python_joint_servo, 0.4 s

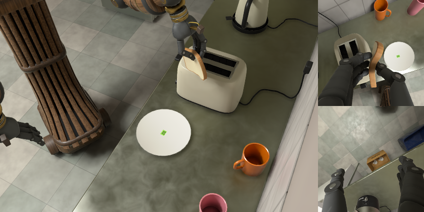R joints 53 0 62 0 -114 -90, 699 -237 254, 0 0 -100, 0 100 0, 126, tips 0 -75 145, 23 74 147, 0 74 147, -23 74 147. L joints 47 19 76 8 -101 87, 727 426 312, 37 16 -91, 12 -98 -13, 4, tips 0 12 145, 23 -7 146, 0 -9 147, -23 -9 146. Torso joints 916. Camera 1395 -89 1150, -52 28 -80, 53 85 -5
right.servo_j([0.920, 0.000, 1.074, 0.000, -1.994, -1.572])
right.gripper.move(0.126)
right.move_thumb(0.000, -0.075, 0.145)
right.move_index(0.023, 0.074, 0.147)
right.move_middle(0.000, 0.074, 0.147)
right.move_ring(-0.023, 0.074, 0.147)
left.servo_j([0.827, 0.325, 1.321, 0.132, -1.758, 1.516])
left.gripper.move(0.004)
left.move_thumb(0.000, 0.012, 0.145)
left.move_index(0.023, -0.007, 0.146)
left.move_middle(0.000, -0.009, 0.147)
left.move_ring(-0.023, -0.009, 0.146)
torso.move(0.916)

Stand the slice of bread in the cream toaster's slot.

right.servo_j([0.920, 0.000, 1.075, -0.001, -1.995, -1.572])
left.servo_j([0.906, 0.460, 1.135, 0.240, -1.770, 1.707])
left.gripper.move(0.002)
left.move_middle(0.000, -0.008, 0.146)
